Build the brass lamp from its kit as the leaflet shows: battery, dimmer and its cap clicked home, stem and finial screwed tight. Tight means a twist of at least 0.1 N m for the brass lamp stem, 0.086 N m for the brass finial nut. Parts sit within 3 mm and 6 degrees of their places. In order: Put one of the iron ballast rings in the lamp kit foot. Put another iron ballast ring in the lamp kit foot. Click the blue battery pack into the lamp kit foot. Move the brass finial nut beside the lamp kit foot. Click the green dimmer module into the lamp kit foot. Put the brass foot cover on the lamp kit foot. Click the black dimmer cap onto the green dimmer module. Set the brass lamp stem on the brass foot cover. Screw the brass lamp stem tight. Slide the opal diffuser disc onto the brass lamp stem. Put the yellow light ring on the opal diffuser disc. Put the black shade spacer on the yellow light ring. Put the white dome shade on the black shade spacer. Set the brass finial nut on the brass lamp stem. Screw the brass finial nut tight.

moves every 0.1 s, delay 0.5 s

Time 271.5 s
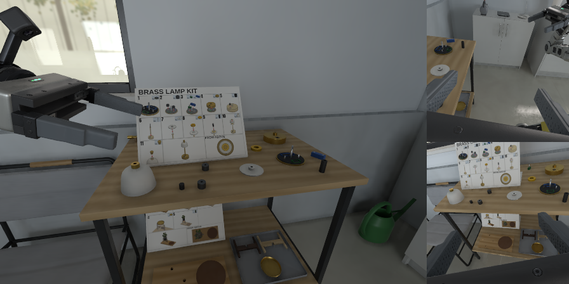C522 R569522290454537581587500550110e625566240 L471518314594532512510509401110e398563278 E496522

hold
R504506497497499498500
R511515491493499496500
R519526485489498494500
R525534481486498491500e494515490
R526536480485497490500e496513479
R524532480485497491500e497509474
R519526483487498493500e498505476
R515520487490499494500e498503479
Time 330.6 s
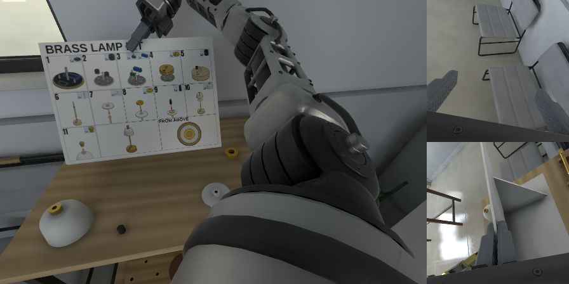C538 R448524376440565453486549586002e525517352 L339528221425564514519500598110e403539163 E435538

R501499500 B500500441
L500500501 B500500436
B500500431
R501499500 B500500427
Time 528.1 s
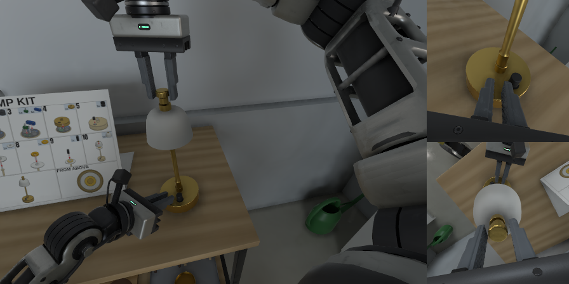C536 R477534333500600500400500495032e546500328 L472601325547551572584501445012e412590224 E466536

hold
R500501501500498500500
hold
R499500501500500500483
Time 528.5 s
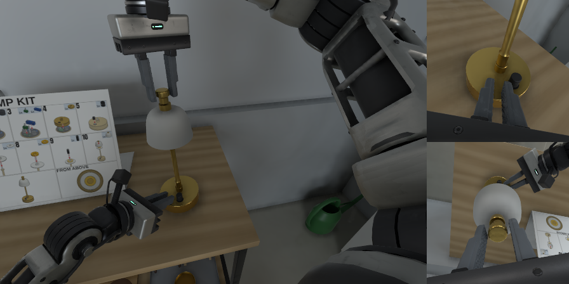C536 R477534333500600499432499426032e545502328 L472601325547551572584501445012e412590224 E466536

hold
hold
hold
R500500501500503500500
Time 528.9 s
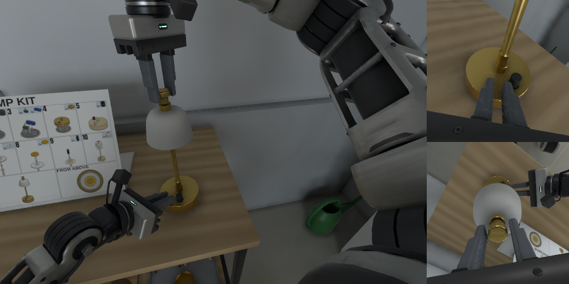C536 R477534333500600500449499414032e545502329 L472601325547551572584501445012e412590224 E466536

R500500501500520500500
R499501501500540499500
R499501501500550499500
R500501501500553500500e502490495
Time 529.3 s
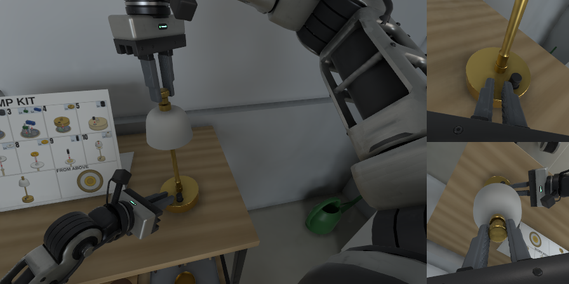C536 R477534333500600500449499414024e545502329 L472601325547551572584501445012e412590224 E466536

R500501501500553500500
R500501501500553500500
R500501501500553500500
R500501501500554500500e501489494
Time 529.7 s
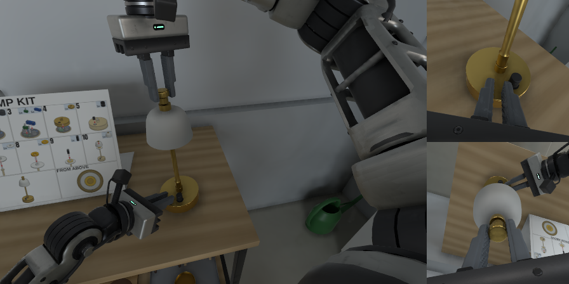C536 R477534333500600500415500447024e545501328 L472601325547551572584501445012e412590224 E466536

R500501501500554500500
R500501501500553500500
R500501501499553500500
R500501501499553500500e500489493
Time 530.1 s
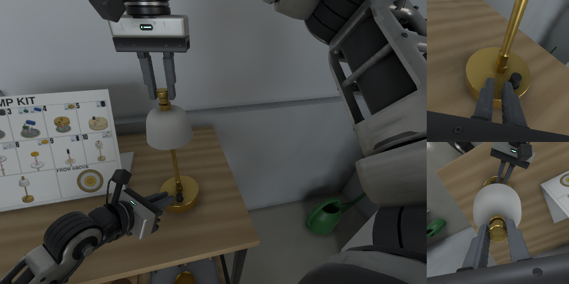C536 R477534333499600500401499512024e547498326 L472601325547551572584501445012e412590224 E466536

R500501500499553500500
R500501500500553500500
R500501500499553500500
R500501501499554500500e499489492
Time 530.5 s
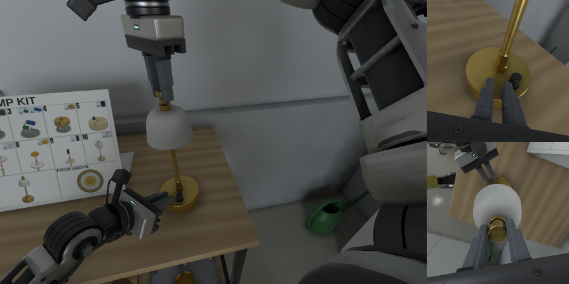C536 R477534333500600500446500584024e547493324 L472601325547551572584501445012e412590224 E466536

R500501500499554500500
R500501500499553500500
R500501500499553500500
R500501500499553500500e498488490
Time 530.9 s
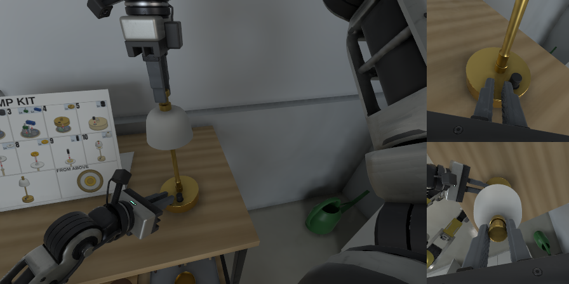C536 R477534333499600501521500598024e548489321 L472601325547551572584501445012e412590224 E466536

R500501500499553500500
R499501500499553500500e499496495
R499501501500553500500e500501500
R499501501500553500500e501501500
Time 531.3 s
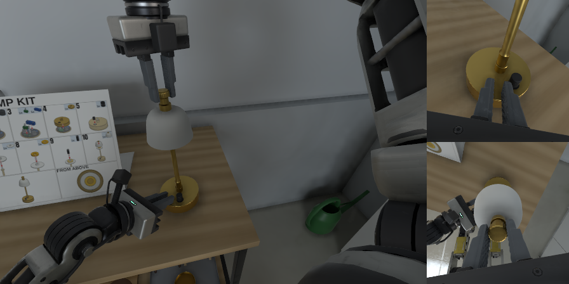C536 R477534333500600501578500562024e547485318 L472601325547551572584501445012e412590224 E466536

R500501500500553501500e502501501
R500501500500554500500
R499501501500554500500
R499501501500551500500
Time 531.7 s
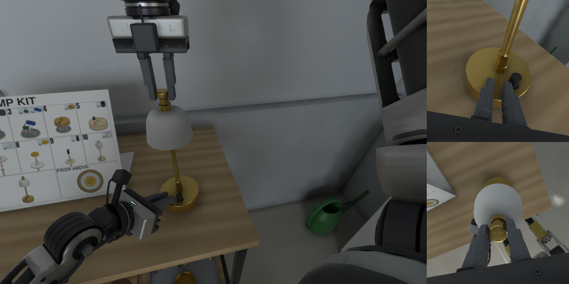C536 R477534333500600500598500480024e546482315 L472600325547551572584501445012e412590224 E466536

R499501500500533500500
R499501500500513500500
hold
R500501501
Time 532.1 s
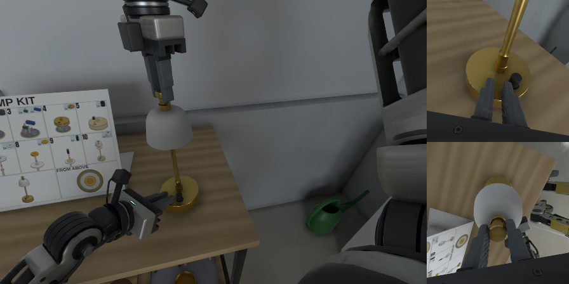C536 R477534333500600500563500422024e546481314 L472600325547551572584501445012e412590224 E466536

R500501501500500500510
R500501501500500500508
hold
hold
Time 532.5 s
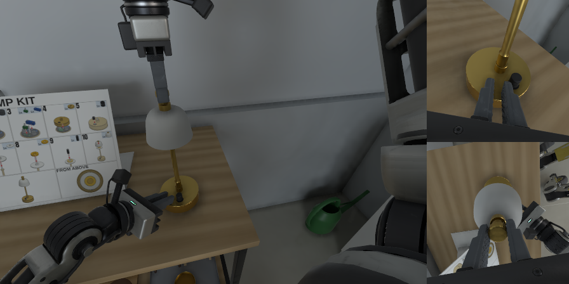C536 R477534333500600500528500404024e545478311 L472600325547551572584501445012e412590224 E466536

R499500501500497500500
R499500501500479500500
R500501501500459500500
R500501501500447500500
